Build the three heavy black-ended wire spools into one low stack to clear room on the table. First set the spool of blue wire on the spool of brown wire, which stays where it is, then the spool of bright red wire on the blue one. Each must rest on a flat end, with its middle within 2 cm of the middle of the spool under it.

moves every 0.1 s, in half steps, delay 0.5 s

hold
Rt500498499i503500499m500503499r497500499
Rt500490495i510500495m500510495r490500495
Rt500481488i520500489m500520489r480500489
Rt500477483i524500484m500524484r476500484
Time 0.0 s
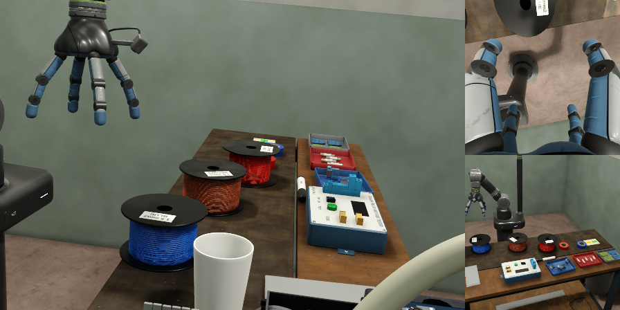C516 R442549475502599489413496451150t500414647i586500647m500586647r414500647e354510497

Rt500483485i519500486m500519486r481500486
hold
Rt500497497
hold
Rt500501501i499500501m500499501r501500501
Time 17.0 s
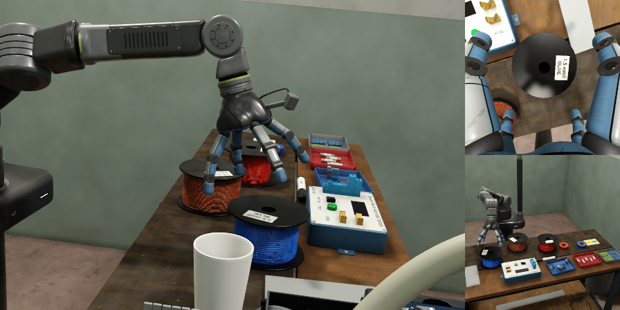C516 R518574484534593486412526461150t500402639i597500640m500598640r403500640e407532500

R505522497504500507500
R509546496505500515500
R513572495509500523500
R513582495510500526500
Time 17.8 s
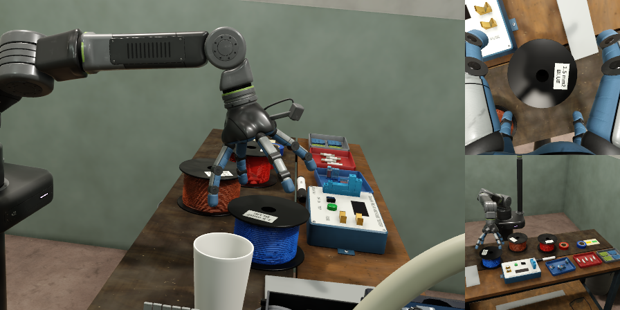C516 R521579481534593486412526460150t500400638i600500638m500600638r400500638e409535499

R492526500501500504500t500504502i493500504m500494503r507500504e494500493
R478510503501500506500t500501501i497500502m500499501r503500502
R462500504504500509500t500503501i493500503m500495502r506500503
R450494507505500515500t500512506i479500508m500480508r520500508
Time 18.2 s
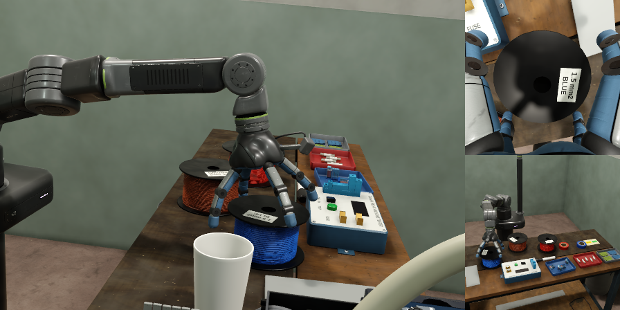C516 R522590481523597491410518461150t500400638i600500638m500600638r400500638e419545505

R443492509508502519500t500503502i499500501m500498502r502500501
R439492512509500523500t500496498i505500498m500503500r498500500
R439492510509500523500t500502501i496498502m500483505r514500504
R443492509509500523500t500518507i472500508m500460507r538500507
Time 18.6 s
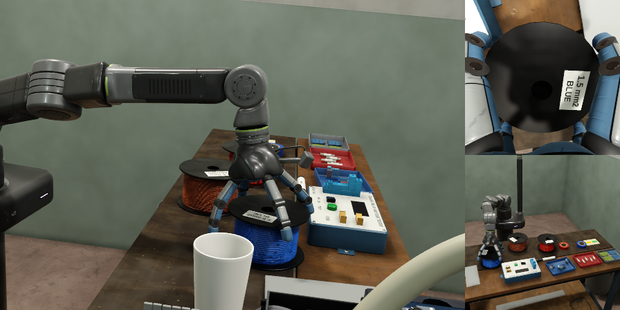C516 R521595481520598492409515461150t500403639i596500641m500597639r404500640e420547505

R450492507508500519500t500534511i450501510m500440502r558500503
R459496507507500515500t500532510i452499508m500452497r548500498
R472500504505500511500t500520507i468495507m500481500r524498500
Rt500512505i480495506m502498502r507497502
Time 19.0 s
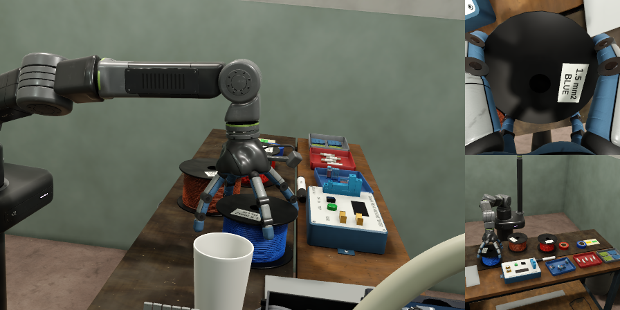C516 R513594482511599495408508462150t500401638i595500641m500591643r410500644e417544502

Rt500506503i491494504m503509501r495495501
Rt500504502i495497503r496497500
Rt500503502i497499502m500498500r502499500
Rt500502501i499500501m498493500r506502500
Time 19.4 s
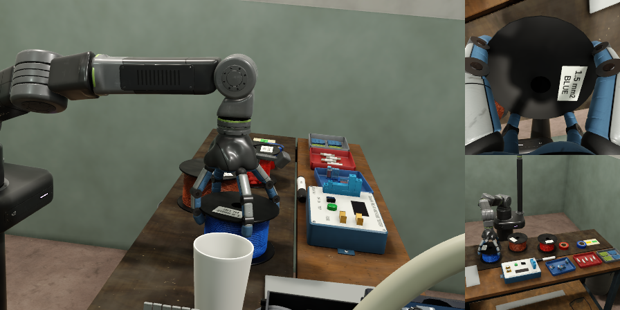C516 R506593484503600499408502462131t500408642i586503644m499555649r441502649e415543501

Rt500501501i499500501m498494500r505502501
Rt500500501i499500501m499496501r503501501
Rt500499500i500500501m500498501r502501501
Rt500498498i502499500m500505500r495500500
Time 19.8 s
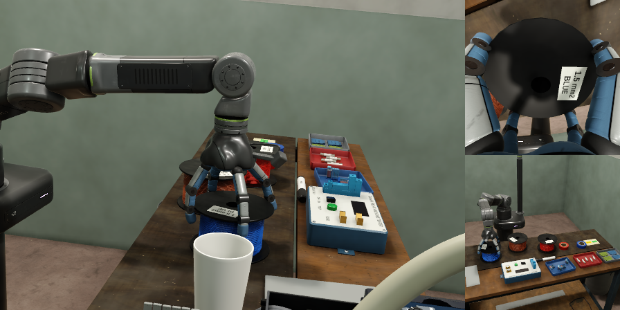C516 R504592484501600500408501462144t500404641i589503644m500564650r433500650e414542500

Rt500500499i500498500m501518498r483499498
Rt500504502i498497501m501526495r479498496
Rt500505504i496497503m501520496r483498496
Rt500505504i496497503m500508498r494499498
Rt500506503i495497503r500500499
Rt500512505i494498502m500496500r505500500
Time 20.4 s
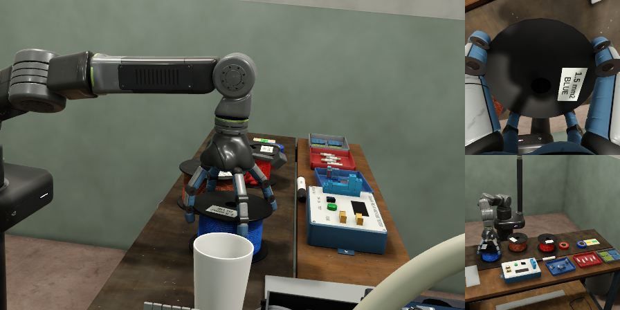C516 R504592484500600500408500462145t500402640i592503643m499563650r433502650e415542500

Rt500508504i495499502m500494500r506500500
Rt500502501r505500500
Ri498500501m500495500r505500500
Rm500495500r505500500
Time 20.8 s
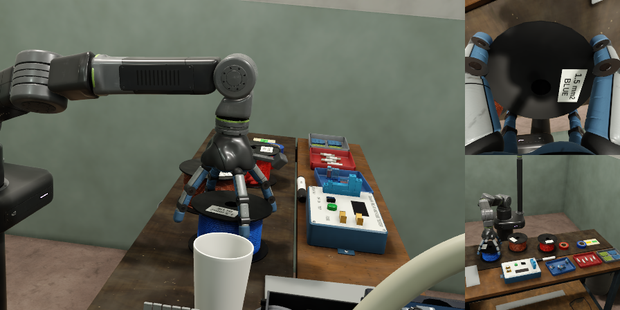C516 R504593484500600500408500462150t500404641i594501643m500588646r412500646e415543501

Rm500495500r505500500
Rm500495500r505500500
Rm500495500r504500500
Rm500495500r504500500
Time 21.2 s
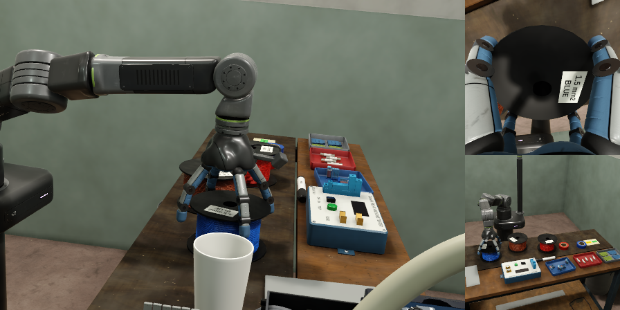C516 R504592484500600500408500462150t500409644i592500644m500582647r419500647e415543501

Rm500495500r499500500
Rt500514505i488499504m500491501r510500501
Rt500530508i463499509m501468501r534500501
Rt500545506i441499505m501447493r556499492
Rt500547504i435498502m501440488r559498488
Rm501442489r554497490
Rt500544504i439496502m501445491r550497492
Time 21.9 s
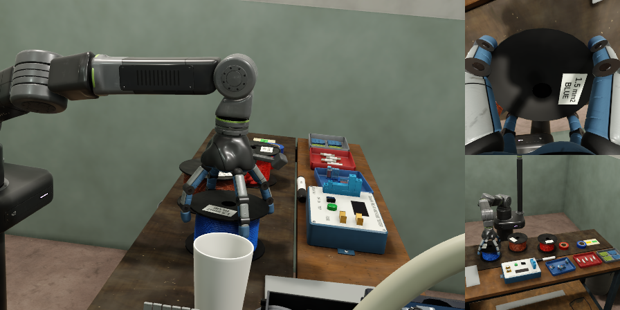C516 R504593484500600500408500462147t500409643i592501644m500572647r427500647e415543501

Rm502447491
hold
Rt500545504i440494502r549497493
R498506500501500506500
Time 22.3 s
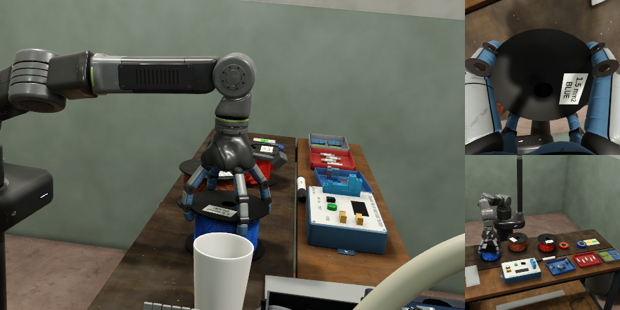C516 R504592484501600499408501462132t500417646i583503645m499565645r438502646e414542500

hold
R500504500t500545504i440493502m504447491r549497492
R505504497
R513504493
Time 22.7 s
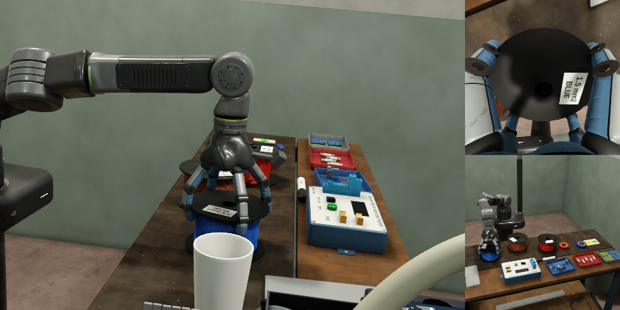C516 R504592484503600500408502462132t500416645i583503645m499564645r438501645e413542499

R513500493t500544505i440492502m503447492r549496492
R507496494
R502492498
R498486500
R498482500i441492502m504448492
R498480502
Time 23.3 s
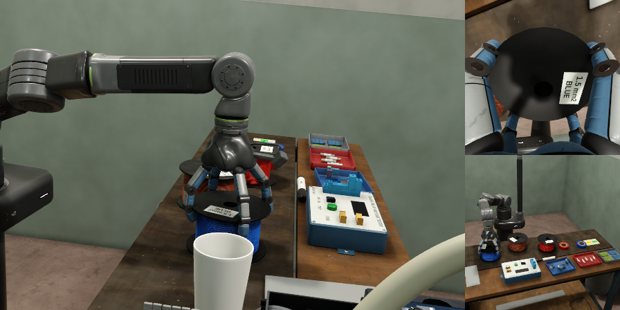C516 R505592483503600500408502462132t500416645i583503645m499564645r438501646e415543500

R498480500
hold
Rt500544505i441491503m504449493r548496493
R498486500
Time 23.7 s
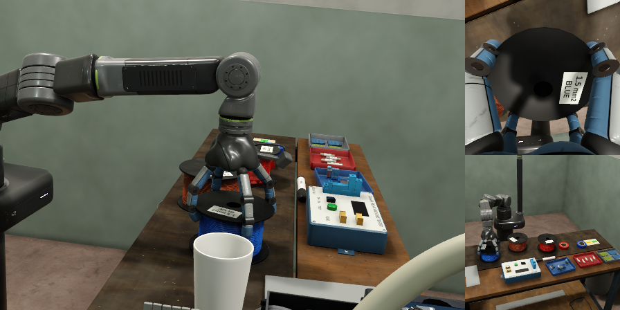C516 R506592482501600500408501462133t500415645i583502645m499563645r438501646e418544503

hold
hold
R487494505
R474502512t501544505i441491503r547495493e455470463
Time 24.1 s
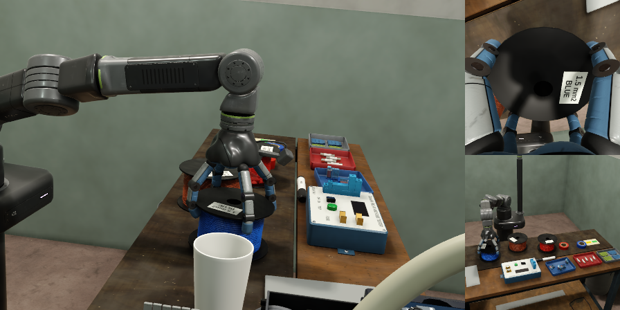C516 R506590483500600500408500462133t500415645i584502645m500563645r438501646e419545505

R468508513e447468457
R474520512t501532506i455494506m502462498r536497497e457476465
R483518508t500511503i485498505m501486502r513499501
Rt500499500i500500501m500500501r501500501
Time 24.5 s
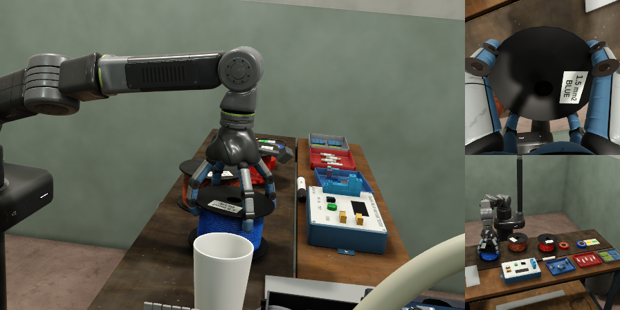C516 R506589483500600500408500462133t500415645i585501645m501563645r439501646e419544505

Ri499500501r500500501
Rt500500501i499501502m500499500r501501500
Rt500501501i498500501m500499500r501500500
Rt500499501i500501500m500504500r496500500
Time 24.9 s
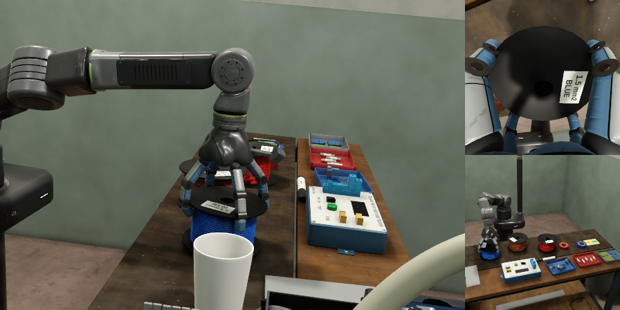C516 R502591484500600500408500462133t500414645i585501645m501563645r439501646e413541500

Rt500497499i505500496m499516500r483499500
Rt500491495i512499492m499528496r470499495
Rt500490492i513499490m499524494r475499494
Rt500496496i506499495m500510496r489500495
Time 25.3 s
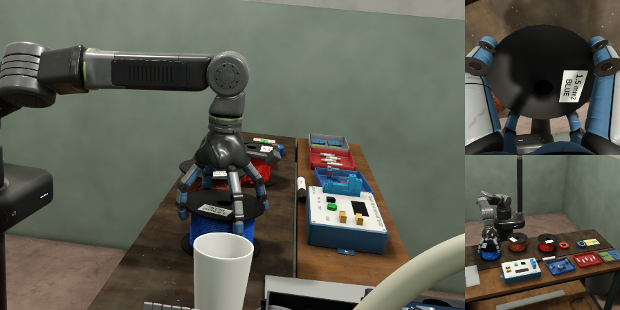C516 R502592485501600500408501462143t500409644i592501644m501568646r434501647e411540498

Rt500502501i500499500m500501499r499500499
R500500500t500505504i496500503m500498500r501500500
Rt500505504i495500504m500499500
Ri495500504
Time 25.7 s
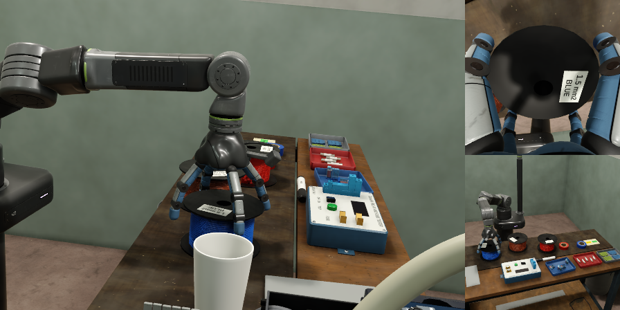C516 R501592485500600500408500462150t500403641i599501639m500590644r411500645e411540498

R503500497i495500504
R507502494i495500503
R511502493i497500502
R511502493
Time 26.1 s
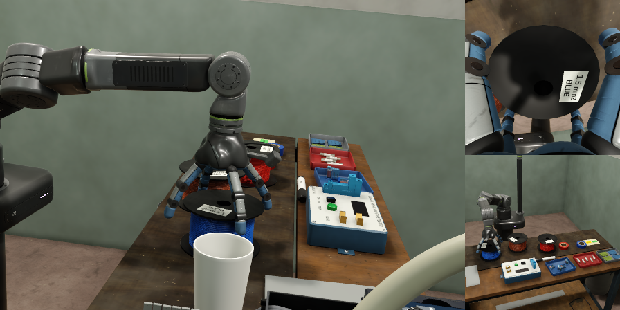C516 R501592485500600500408500462150t500403640i601500637m500594642r406500642e411540498

R507502494
hold
hold
hold
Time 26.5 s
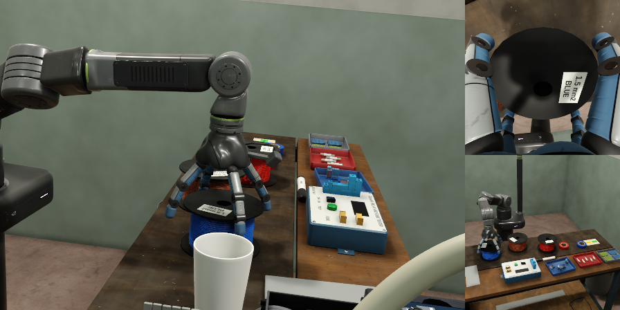C516 R502592484500600500408500462150t500406642i595500641m500594642r406500642e412540499

R502500500t500503502i497500502m500498502r503500502
R504500499t500506503i495500503m500495503r506500503
Ri494500503m500494503r506500503
Rt500504502i494500503m500493503r505500503
Ri495500502r504500502
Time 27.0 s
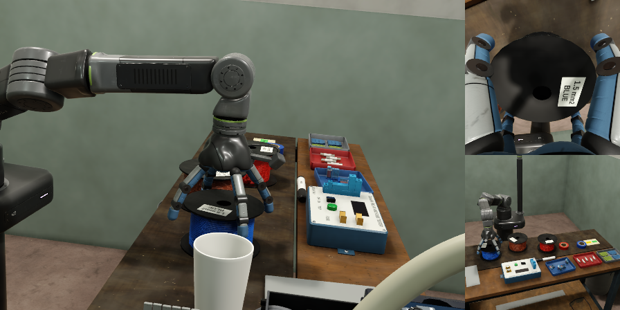C516 R503593484500600500408500462150t500406642i594500642m500594642r406500642e414542500

Rt500502501i496500501r504500501
Rt500503501i497500501m500497501r499500500
Rt500504501r499500500
Rt500506502i488500504m500487504r514500504
Rt500521505i463500506m500463506r542500507
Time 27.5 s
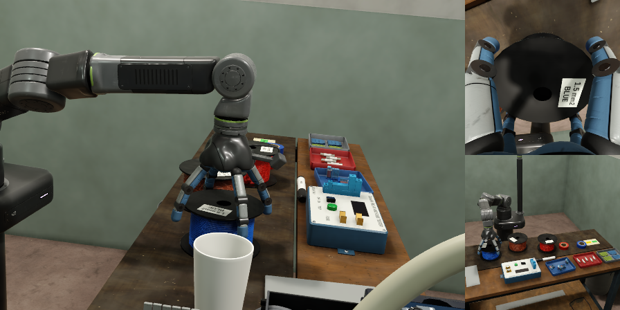C516 R504593484500600500408500462150t500412645i589500645m500588645r412500645e414542500

Rt500537505i440500501m500440502r563500502
Rt500542504i436501497m499436498r566500498
Rr562499497
Rm499441498
Ri442499497
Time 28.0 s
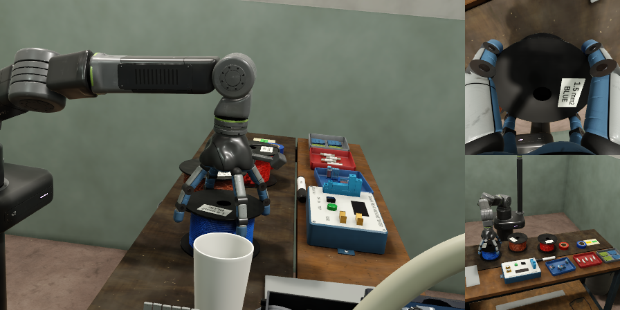C516 R504592483500600500408500462150t500415647i584500647m500585646r413500646e414542500

Rr560499498
hold
hold
R501490504
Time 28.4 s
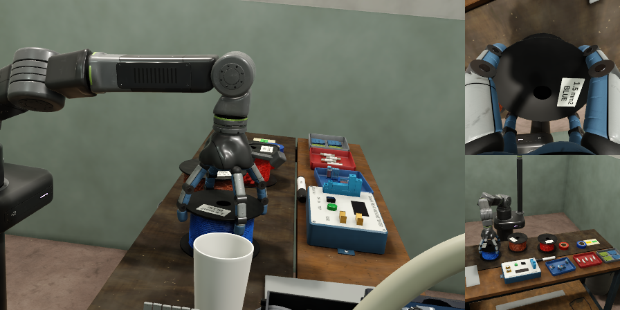C516 R503592483501600501408501462139t500422648i575501648m500576647r423500647e414542500

R501470504i442497497m501441498
R500438508
R499402513
R496376528
R495364542
R491382553
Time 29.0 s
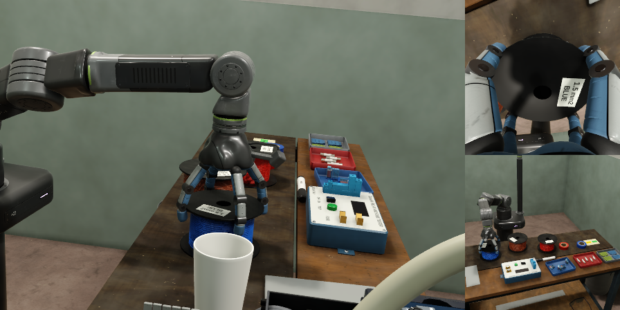C516 R504592483501600501408501462140t500421648i575501648m499576647r423500647e414542500

R492408555
R493444541i442497497m502442498
hold
hold
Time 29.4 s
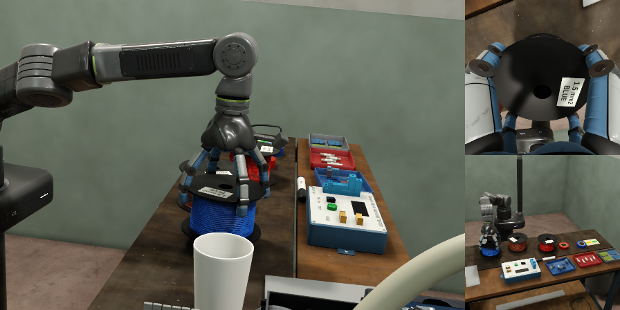C516 R504581485500600500408500462140t500420648i575500648m499576647r423499648e417540505

hold
hold
R497496521500502500500i442497497r560498498e481482490
R494496544e469472480
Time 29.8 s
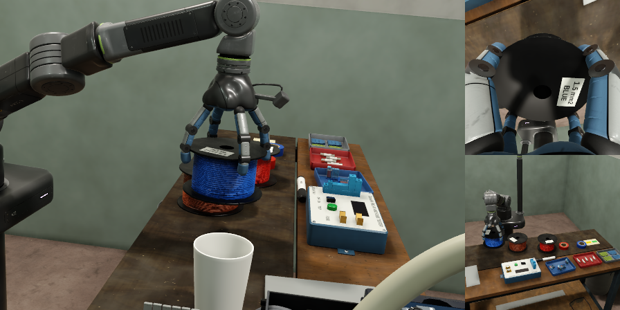C516 R503566492500600500408500462140t500420648i575500648m499576648r423499647e419535512

R487496579500504498500e455460475
R485496606502504498500e454456480
R481494625502504498500e459456489
R482496631502504498500e467460499
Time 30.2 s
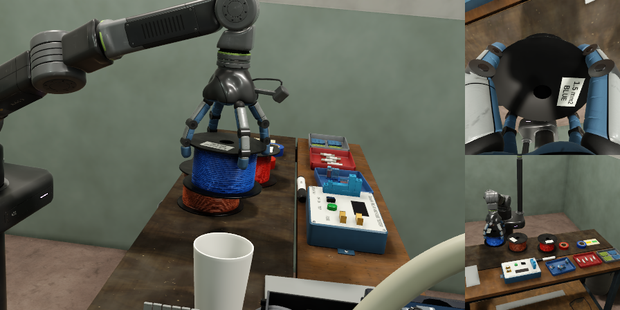C516 R503565494500600500408500462140t500420648i575499648m500576648r423500648e419535512

R481496625502506500500e477468507
R483498617e484474512
R486502602502504500500e490480512
R489504589e494484512
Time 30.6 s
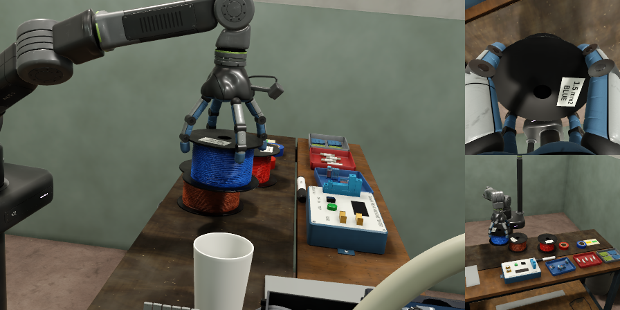C516 R501565505501600500407501463140t500420648i575499648m500576648r423499648e414530509

R491510570e496490509
R493514551e499494504
R495516534e498498500
R496516519r560497497e500500498
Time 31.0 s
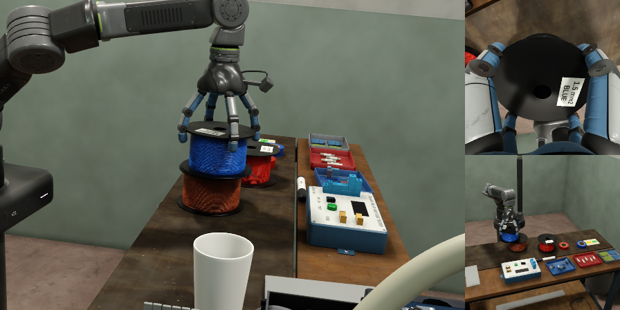C516 R498566523501600500406501466140t500420648i575498648m500576648r423499648e409525509

Re500500498
hold
hold
hold
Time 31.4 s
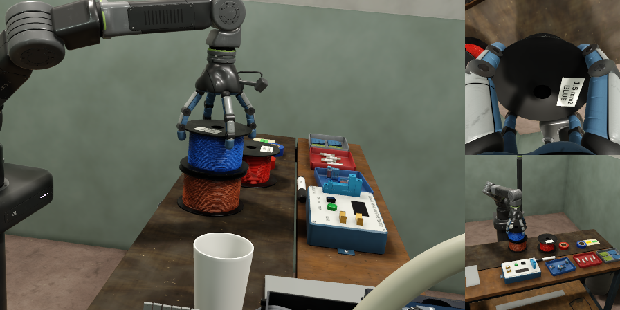C516 R497568534502600501406502466140t500420648i575498648m500576648r423499648e409523511

R500500500t500529504i455497501m501457502r545498502
Rt500510502i485499503m500485503r515499503
Rt500499500i500500501m500500501r500500501
Ri500501501m500500501r500501501
R500500498t500500501i499501501m500500501r500501501
Rt500500501i499500501m500499501r501500501
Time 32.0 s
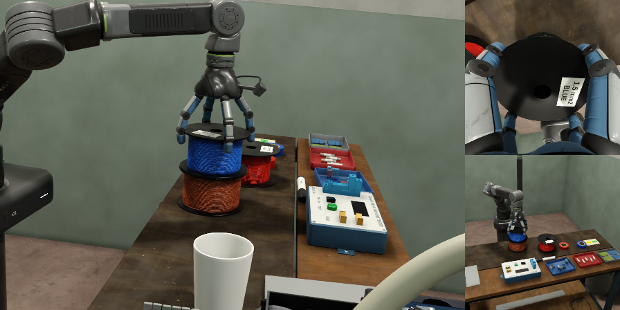C516 R497570536502600501406502466141t500419647i576498647m500576648r423498647e409523511

Rt500497499i503500500m500503500r497500500
Rt500490495i512501496m501512496r489501496
Rt500487492i516502493m501517492r485502493
R500500500t500492495i512502494m500512494r489502494
Ri505501497m500505497r495501497
Rt500501500
Rt500501501
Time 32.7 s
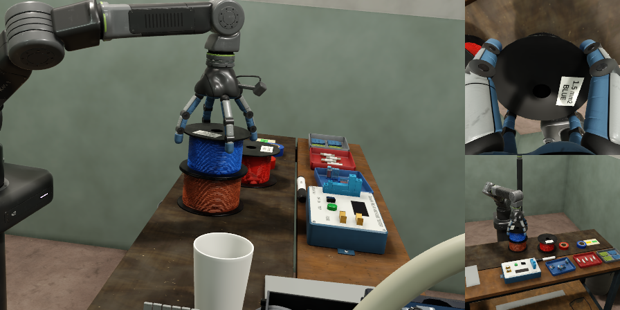C516 R497570536502600501406502466150t500413646i584498647m499583647r415498647e409523510

R500484500
R500454500
R492438502502502491500
R480440504505506478500
R465458508509512465500
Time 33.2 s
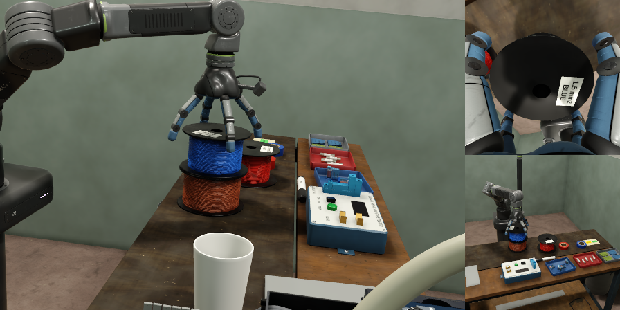C516 R497570536502600501406502466150t500403640i596500641m500596641r404500641e409523510

R457474510511516457500e370440451
R453484517512518452500e357442456
R451488521512518452500
R453490527513518450500
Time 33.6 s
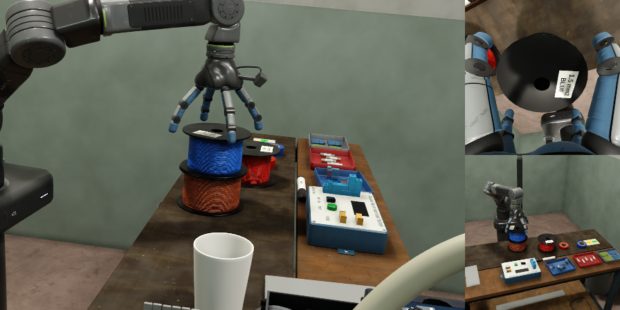C516 R497566536502600501406503466150t500404641i596500641m500596641r404500641e409522512

R454488533513518450500
R460488540513518450500
R466486549513518450500
R477486563511516450500
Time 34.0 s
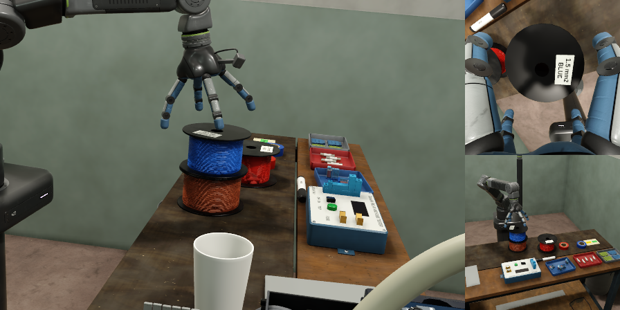C516 R491559537526597505407526475150t500404641i596500641m500596641r404500641e392514505

R491486578511516448500
R510488598509512449500
R532490616507508451500
R555498627502502456500
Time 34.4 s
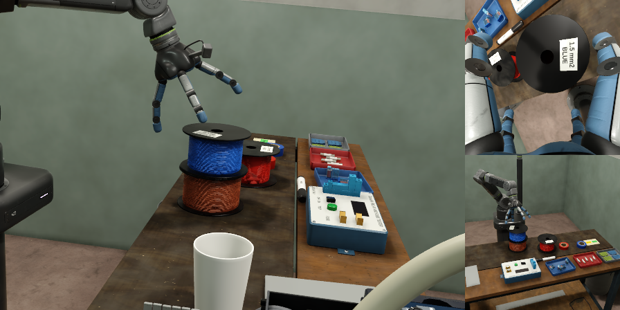C516 R485557542551586507415551486150t500404641i596500641m500596641r404500641e372508502

R573502631500496463500
R583512625493490471500
R587516612489486478500
R586518598484482483500
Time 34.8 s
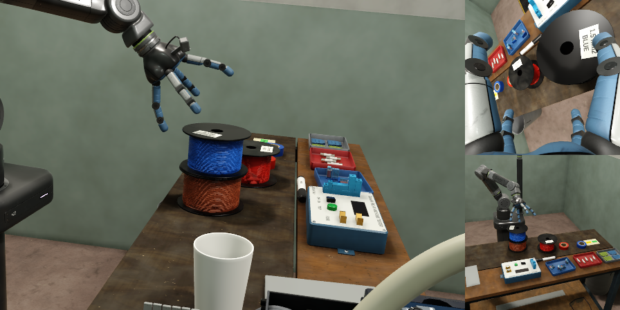C516 R485554554572569506431573496150t500404641i596500641m500596641r404500641e358502508

R575518577481480488500
R567518559479478490500
R555520543478478495500
R546522531479478497500
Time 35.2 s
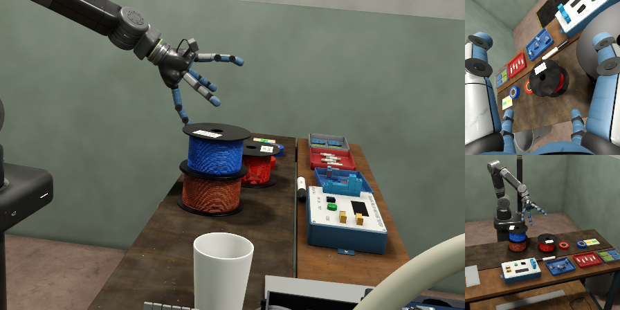C516 R495554573584554507447584495150t500404641i596500641m500596641r404500641e361492533

R536522523479478499500
R528520514480480500500
R520518508480480502500
R515516503478480503500
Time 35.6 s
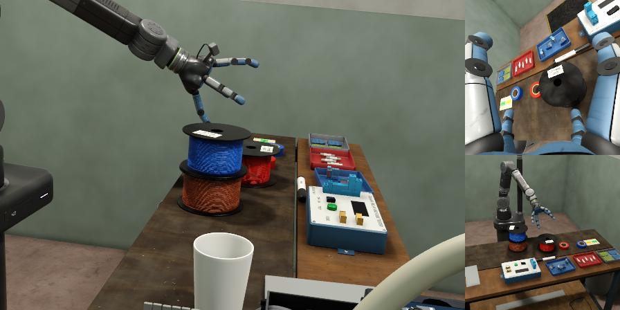C516 R507557585587549511453587481150t500404641i596500641m500596641r404500641e368492559

R510516500478480503500
R508514498478480503500
R505516497479480505500
R503518493477478505500
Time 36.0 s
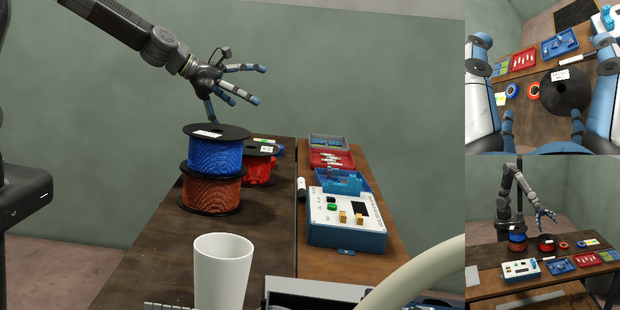C516 R512560589586549514457584467150t500404641i596500641m500596641r404500641e375494562

R500518492473474506500
R497520488469470507500
R495522485465468508500
R490522482463464508500
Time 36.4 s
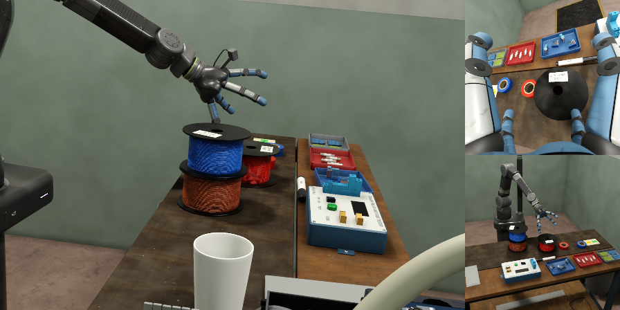C516 R514563589584552517460579455150t500404641i596500641m500596641r404500641e380494557

R489520480463464510500
R490512484471472507500e515510447
Re509508465
hold
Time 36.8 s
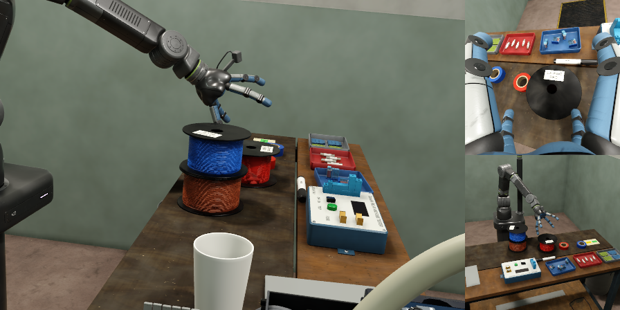C516 R514566588579558520465570437150t500404641i596500641m500596641r404500641e384495550

hold
hold
hold
R509510502495500515500
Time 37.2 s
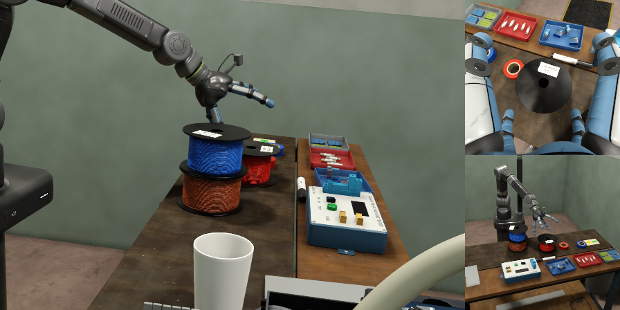C516 R512569585573565521474555421150t500404641i596500641m500596641r404500641e386497541

R517516504492500528500
R526524508489500541500
R526528508488500546500
R525532509486500548500
R522534507486500548500
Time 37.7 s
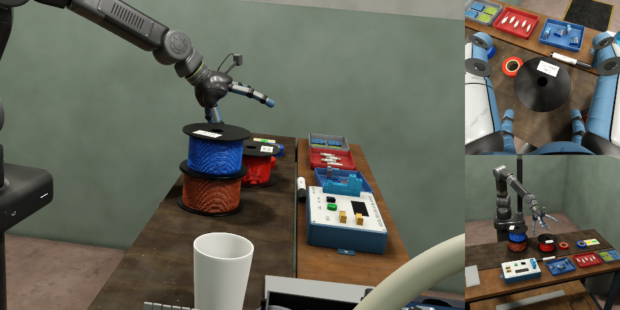C516 R512569585573565521476553419150t500404641i596500641m500596641r404500641e387497539

R520534506486500548500
R518536506486500548500
R515538505485500551500
R513540505484500549500
